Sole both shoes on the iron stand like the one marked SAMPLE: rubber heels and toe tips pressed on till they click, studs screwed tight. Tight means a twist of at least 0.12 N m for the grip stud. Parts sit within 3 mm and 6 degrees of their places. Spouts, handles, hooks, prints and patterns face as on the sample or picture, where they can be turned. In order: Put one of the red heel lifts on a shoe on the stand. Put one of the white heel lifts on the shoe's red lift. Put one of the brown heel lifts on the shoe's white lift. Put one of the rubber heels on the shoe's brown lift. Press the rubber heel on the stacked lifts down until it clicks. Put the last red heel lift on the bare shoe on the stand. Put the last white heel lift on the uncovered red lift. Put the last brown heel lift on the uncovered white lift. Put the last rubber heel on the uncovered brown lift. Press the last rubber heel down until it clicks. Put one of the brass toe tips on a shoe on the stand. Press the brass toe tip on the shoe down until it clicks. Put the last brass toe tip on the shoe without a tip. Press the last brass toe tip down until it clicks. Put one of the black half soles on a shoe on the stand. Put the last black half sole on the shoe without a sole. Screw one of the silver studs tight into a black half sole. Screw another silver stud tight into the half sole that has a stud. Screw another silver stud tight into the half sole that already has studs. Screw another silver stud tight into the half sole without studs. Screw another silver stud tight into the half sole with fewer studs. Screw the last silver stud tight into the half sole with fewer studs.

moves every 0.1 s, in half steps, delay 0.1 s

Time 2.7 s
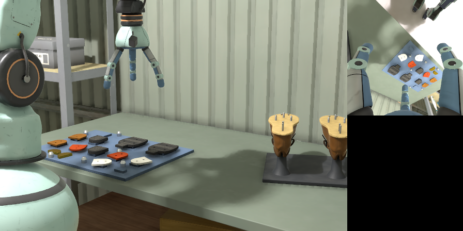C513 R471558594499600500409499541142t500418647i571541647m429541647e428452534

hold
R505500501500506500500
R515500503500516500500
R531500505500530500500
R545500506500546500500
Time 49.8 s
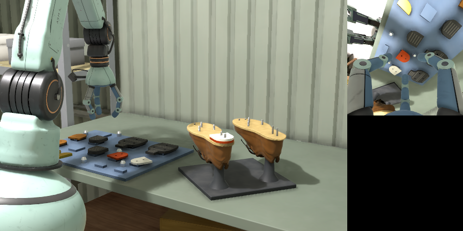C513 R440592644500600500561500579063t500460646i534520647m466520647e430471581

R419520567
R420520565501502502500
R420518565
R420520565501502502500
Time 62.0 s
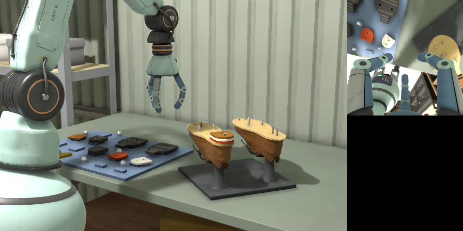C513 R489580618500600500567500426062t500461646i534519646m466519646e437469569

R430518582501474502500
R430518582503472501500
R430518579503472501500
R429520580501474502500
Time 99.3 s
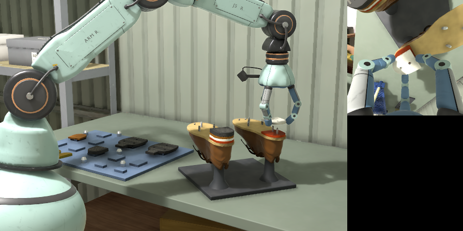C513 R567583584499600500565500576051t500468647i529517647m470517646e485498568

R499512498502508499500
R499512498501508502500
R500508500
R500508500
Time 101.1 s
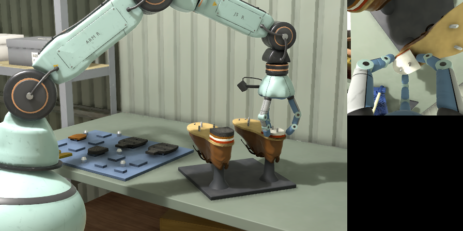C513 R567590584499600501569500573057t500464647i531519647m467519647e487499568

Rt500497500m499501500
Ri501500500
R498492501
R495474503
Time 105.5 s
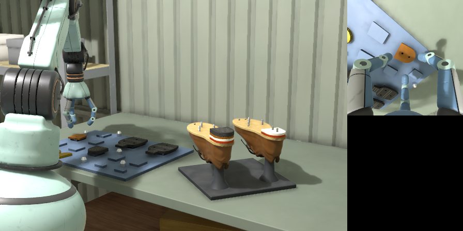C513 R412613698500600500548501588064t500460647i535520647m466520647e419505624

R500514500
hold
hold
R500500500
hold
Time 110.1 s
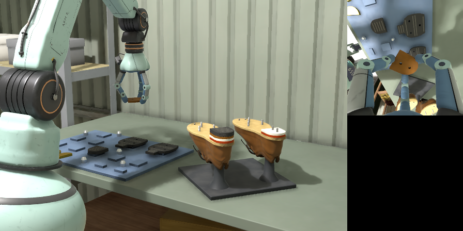C513 R470582655499600501599501516051t500467647i529517646m470517646e438476587

R572484449500536500500
R571488447497536499500
R571490447497536499500
R573492446499538498500
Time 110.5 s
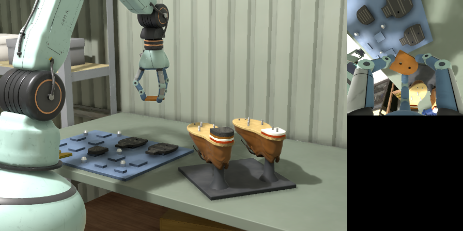C513 R486579643499600501599501488051t500467646i529517646m470517646e441474582

R573494446500538500500
R575496445500536500500
R576498444499536498500
R576500444499538498500
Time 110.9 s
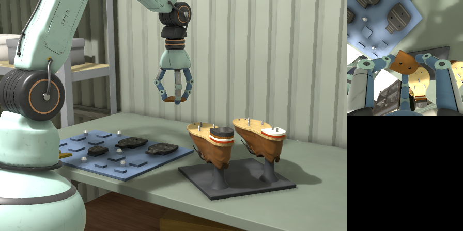C513 R502577631499600501592502460051t500467646i529517646m470517646e446474579

R576502444497538499500
R578500443497536499500
R582500441500536500500
R584502438500536500500
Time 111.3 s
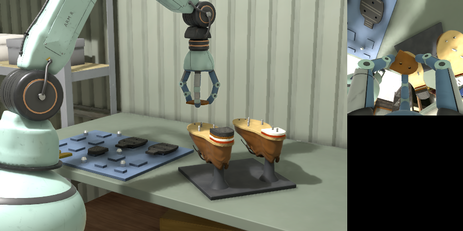C513 R519577619499600501577501436051t500467646i529517646m470517646e453477577

R584500438499536498500
R584500438499534498500
R586500437499532498500
R588502436499530498500
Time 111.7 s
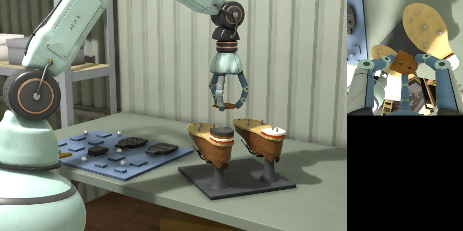C513 R538578605499600501557501418051t500467646i529517646m470517646e463481575

R586504437499528498500
R586506437500526500500
R582510441500522500500
R569518451499516498500
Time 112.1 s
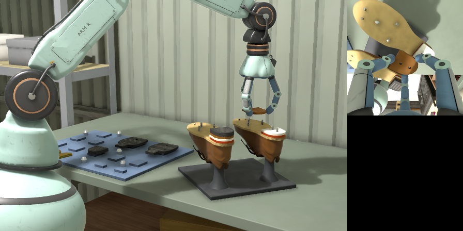C513 R557578591499600501538502408051t500467646i529517646m470517646e476489571

R549524465499508498500
R526522481
R511516491
R502508499t500510497i487495496m514495496
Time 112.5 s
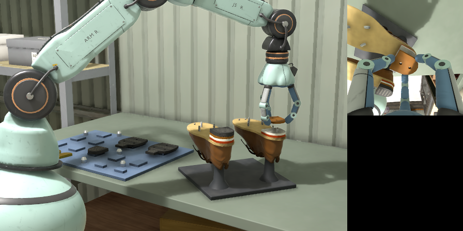C513 R567583584499600501533501406051t500467646i529517646m470517646e485497568

hold
hold
R500500500
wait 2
R500506500498500501500
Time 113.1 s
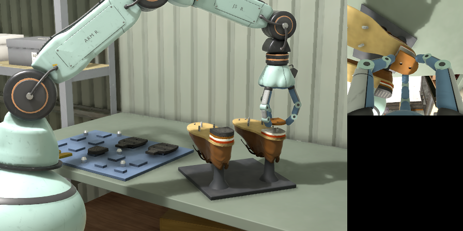C513 R567584584499600501533501406051t500467646i529517646m470518646e485498568

R501512502
R501512502t500509497i486494496m513493496
R501508502
R500506500
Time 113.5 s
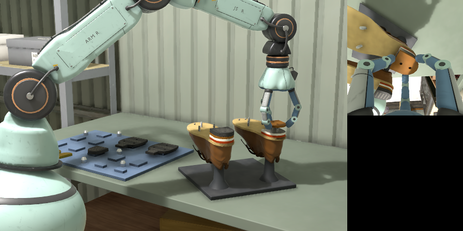C513 R567586584499600500533500406051t500467646i529518646m470518646e486499568

R500506500
R500510500
R500512500
R500512500
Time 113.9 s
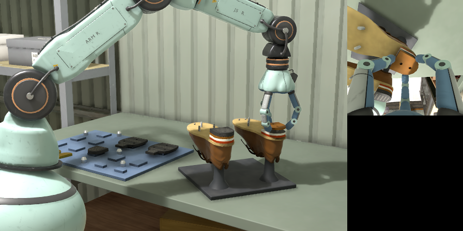C513 R567587585499600500533500406051t500468646i529518647m470518646e486499569

R500508500
R500504500
hold
hold
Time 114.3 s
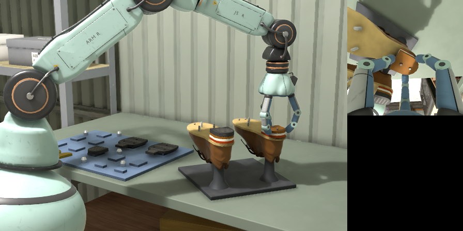C513 R567589585499600500533500406051t500468646i529518647m470518646e487500569

Rt500506498i490495497m510495497
Rt500502499i496498499m503498499
Rt500499500i501501500m499501500
Rt500497500i503502500m498502500
Rt500496500i504502500m497502500
Ri503502500
Rt500497500
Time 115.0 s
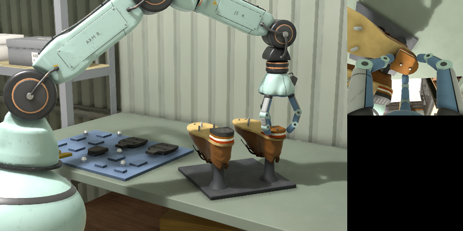C513 R567589585499600500533500406059t500464646i532520647m467519647e487500569

Ri502500500
R498498501t500498500
R497484502
R491470505
R478462510500498500500
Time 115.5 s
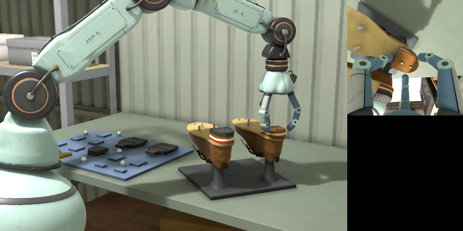C513 R566587585499600500533500406063t500461646i534520647m466520647e486499569

R463460519500496500500
R446466526498492501500
R434476533498490501500
R420484541500486500500
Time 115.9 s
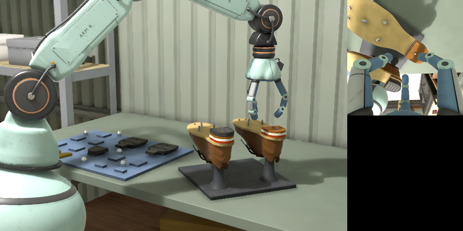C513 R557579589499600499537500407063t500461646i534520647m466520647e479491570

R408490548501484502500
R403496551501482502500
R404500550501478502500
R405500548501478502500
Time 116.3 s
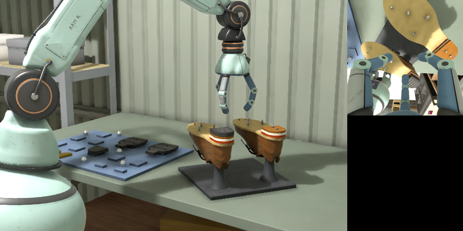C513 R537577600499600500549500413063t500461646i534520647m466520647e464481572

R403498549501476502500
R406498549501476502500
R404500550501474502500
R403504551500474500500
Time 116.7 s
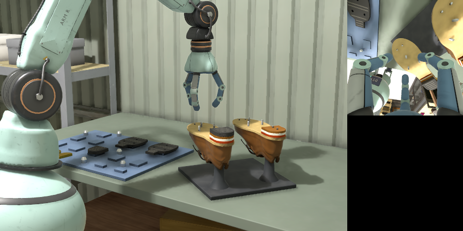C513 R515577611499600500564500423063t500461646i534520647m466520647e451474573

R403506549501474502500
R403508549501474502500
R404510550501474502500
R406514549501474502500
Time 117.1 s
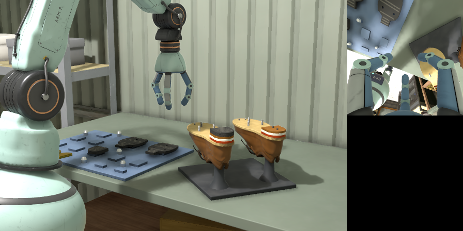C513 R494579622500600499578500438063t500461646i534520647m466520647e441470572

R407516547501472502500
R406520549501474502500
R404522550501474502500
R404524550503474501500
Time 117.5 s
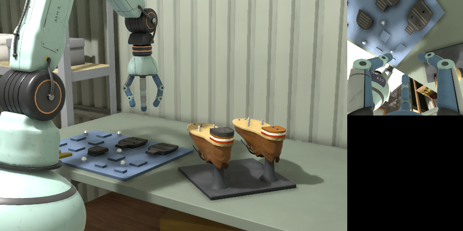C513 R473583633500600499589500455063t500461646i534520647m466520647e436469573

R408524548503476501500
R410526545501478502500
R418528542501482502500
R430532538501484502500
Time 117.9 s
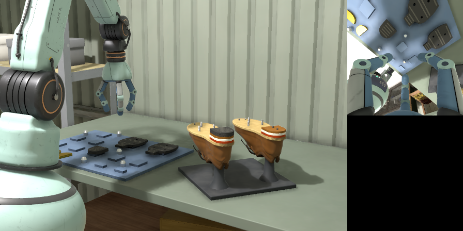C513 R453588643500600500596500472063t500461646i534520647m466520647e433470578

R440538532501486502500
R449544527501488502500
R457550522501490502500
R466558517501490502500
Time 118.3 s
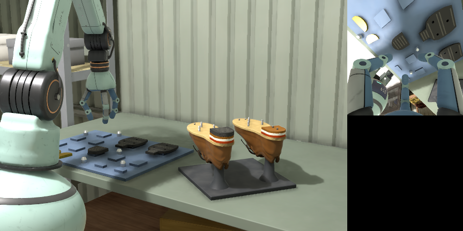C513 R440597649500600500598500482063t500461646i534520647m466520647e431474587

R473562513501490502500
R482562508
R489558504503496501500
R497542502
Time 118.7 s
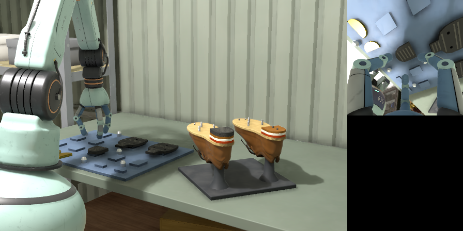C513 R435611652499600500599501488063t500461646i534520647m466520647e431480597

R500522500
R500508500500500500500
hold
R500500500
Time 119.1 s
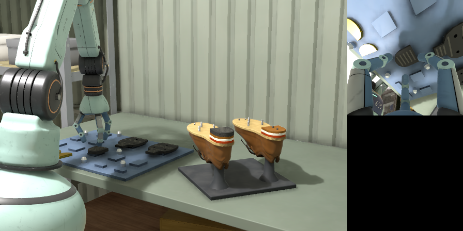C513 R434615652499600501599501489063t500461646i534520647m466520647e431483601

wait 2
R500510500
R501520502
R501528502500502500500
R500532500
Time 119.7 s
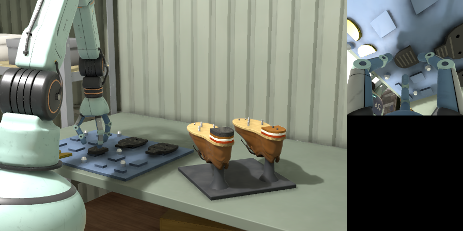C513 R435617652499600501599501489063t500461646i534520647m466520647e432484602

R500526500
R500514500
hold
hold
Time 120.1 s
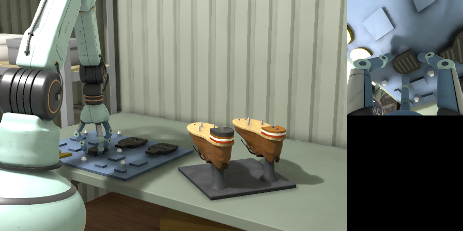C513 R435623652499600501599501488063t500461646i534520647m466520647e432487606

R500500500
hold
Rt500504501i496497500m504497500
hold
Rt500504500i496497500m504497500
Rt500505500i495498500m504498500
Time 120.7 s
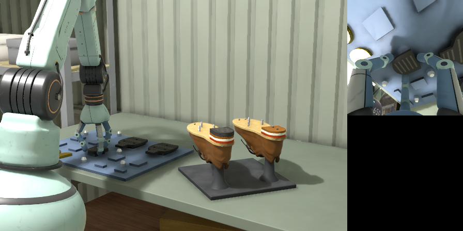C513 R435623652499600501599501488057t500463647i532518647m468518647e432487606

Rt500506500i499500500m501500500
Rt500502499i497499499m503499499
Rt500505498i492495497m508495497
Rt500508497i487491496m513492496
R500498500t500510497i487492496m513492496
